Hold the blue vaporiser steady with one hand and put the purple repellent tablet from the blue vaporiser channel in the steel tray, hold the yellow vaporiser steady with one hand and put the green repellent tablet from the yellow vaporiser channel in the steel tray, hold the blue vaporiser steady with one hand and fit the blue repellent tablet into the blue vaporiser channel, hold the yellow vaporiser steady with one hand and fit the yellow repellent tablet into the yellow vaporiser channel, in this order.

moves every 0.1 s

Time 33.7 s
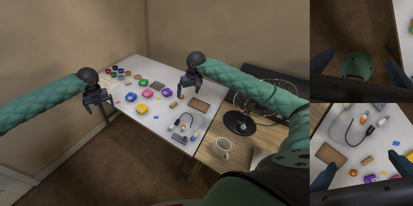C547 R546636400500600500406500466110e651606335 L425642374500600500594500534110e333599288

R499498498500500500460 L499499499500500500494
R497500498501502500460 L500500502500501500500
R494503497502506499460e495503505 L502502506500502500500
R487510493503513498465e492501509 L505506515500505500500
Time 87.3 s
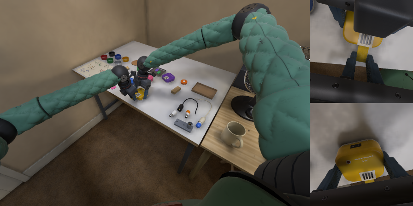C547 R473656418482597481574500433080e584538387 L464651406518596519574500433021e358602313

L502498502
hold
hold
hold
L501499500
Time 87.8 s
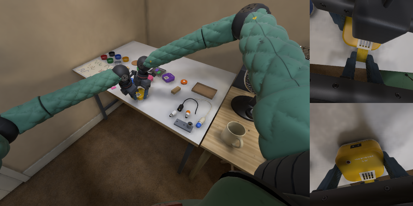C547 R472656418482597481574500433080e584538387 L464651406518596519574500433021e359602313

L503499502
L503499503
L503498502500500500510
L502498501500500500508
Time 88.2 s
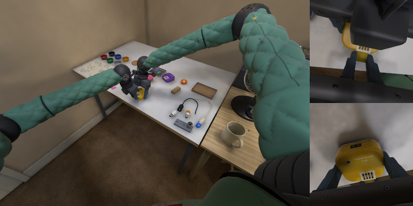C547 R472656418482597481574500433080e584538387 L466651408518597519574500433021e360602315

hold
hold
L499499498
L497499496
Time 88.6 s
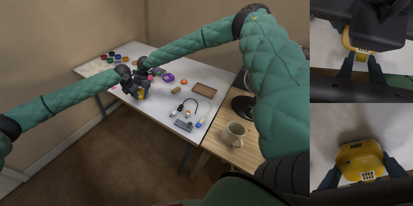C547 R472656418482597481574500433080e584538387 L466651408518597519574500433029e361602315

L495500494
L493501491
L491503490
L492503491e494501495
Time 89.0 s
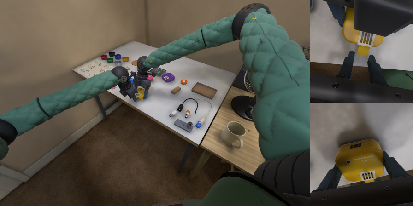C547 R472656418482597481574500433080e584538387 L463652405518596519574500433029e358603312

L494502493
L497500495
hold
hold
L499498499500500500484
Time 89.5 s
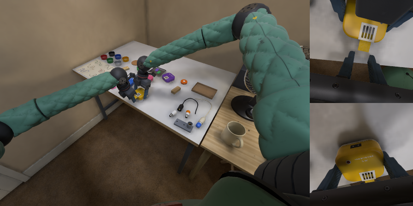C547 R472656418482597481574500433080e584537387 L462653403518597519574500433029e356602311

hold
hold
hold
hold
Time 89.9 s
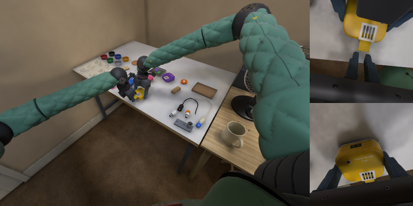C547 R472656418482597481574500433080e584538387 L462652403518597519574500433013e356602311

L501499500
L502499502
L504498503
L505498504
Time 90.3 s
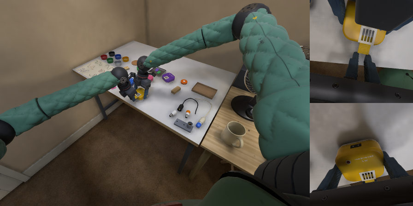C547 R473656418482597481574500433080e584538387 L463652405518597519574500433013e357602312

L505498505
L504498504
L503498503
L502499502
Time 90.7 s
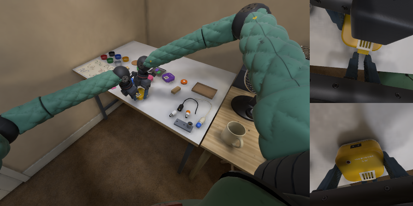C547 R472656418482597481574500433080e584537387 L465652407518597519574500433013e359602313

hold
L501498500
hold
hold
L499498498
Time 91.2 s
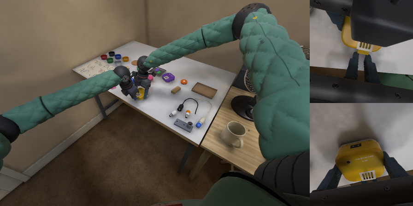C547 R473656418482597481574500433080e584537387 L465652407518597519574500433013e360602314

R499498498500500500522 L498497496
L495493493
L492487490500500500540
L490480486500500500540
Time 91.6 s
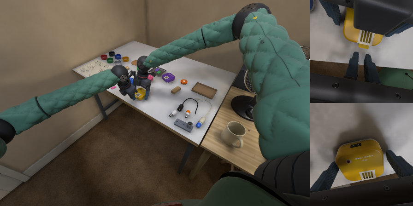C547 R472655418482597481574500433102e584537387 L463649404518597519574500433023e357601312

L489475482500500500540
L489471477500500500526
L488469475
R500496499 L490471476
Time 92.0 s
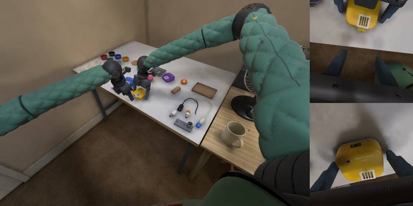C547 R473655418482597481574500433102e584537387 L458637395518596520575500433060e350597308

R501492499 L491475478e487489492
R501485500 L494483483
R501479501 L495488490
R502473500 L498494494
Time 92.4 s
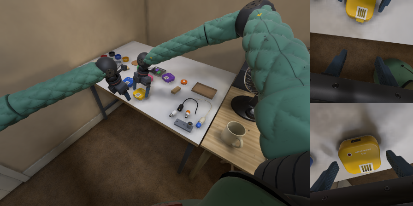C547 R473649418482597481574500433102e586535387 L456631389518597519575500433060e345593305

R502470498500500499503
R502467494
R501465491e502486497
R502467488e504485496
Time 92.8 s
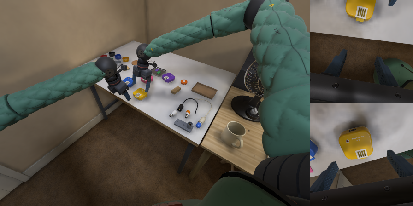C547 R474638416483597481574500433105e590528384 L456631389518597519575500433060e345593305

R501471488
R501480490500500500500
R500487494
R500493497
